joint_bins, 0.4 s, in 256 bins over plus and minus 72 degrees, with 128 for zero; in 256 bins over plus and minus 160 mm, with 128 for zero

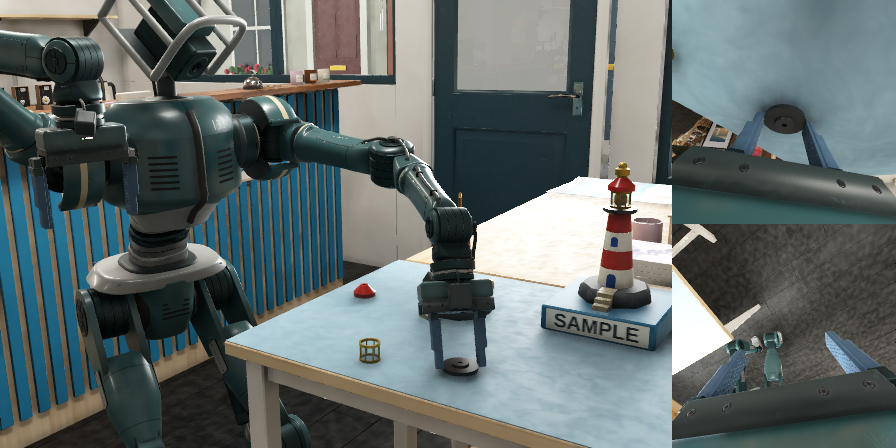R joints -20 136 30 103 -48 83 -149, 411 -298 275, 0 0 -100, 0 -100 0, 110. L joints 84 20 -99 46 97 -54 -8, 692 151 18, 35 -23 -91, 55 84 0, 54. Torso joints 314. Base. Camera 1436 -620 497, -78 57 -24, 59 80 -3

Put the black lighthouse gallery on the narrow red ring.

128 128 128 128 128 128 128 255 140 139 130 145 127 118 136 103 129 128 128 128
